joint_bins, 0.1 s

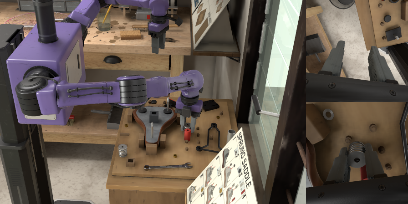R joints 95 -2 65 62 83 84 -40, 546 47 840, 0 0 -100, 97 -26 0, 29. L joints 153 77 41 119 66 119 -29, 410 349 1037, 0 0 -100, -43 -90 0, 44. Torso joints 722. Base. Camera 495 -1299 1793, -5 85 -53, 100 7 1

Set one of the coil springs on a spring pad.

133 129 130 131 129 132 127 69 128 128 128 128 128 128 128 120 128 128 128 128
